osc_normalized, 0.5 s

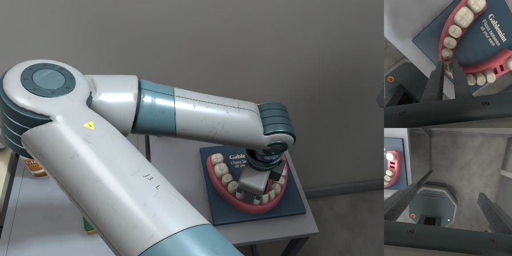R 536 -100 1023, 0 0 -100, 0 -100 0, 128. L 443 222 821, 7 -2 -100, 90 -43 7, 17. Camera 91 368 1506, 62 -2 -78, -3 -100 0

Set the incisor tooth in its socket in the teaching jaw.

[0.000, 0.000, 0.000, 0.000, 0.000, 0.000, -1.00, -0.001, -0.003, -0.081, 0.000, 0.000, 0.000, 0.78]
